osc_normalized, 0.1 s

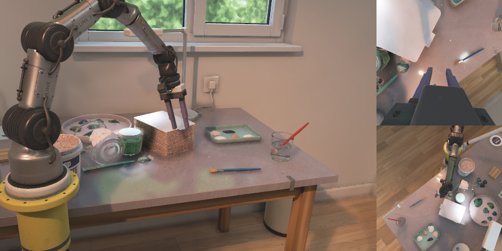R 495 -97 143, 10 -23 -97, 11 -96 24, 35. Camera -459 -617 541, 83 43 -34, 47 -88 4

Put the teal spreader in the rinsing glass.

[-0.037, 0.068, -0.018, 0.058, 0.036, -0.094, 0.13]
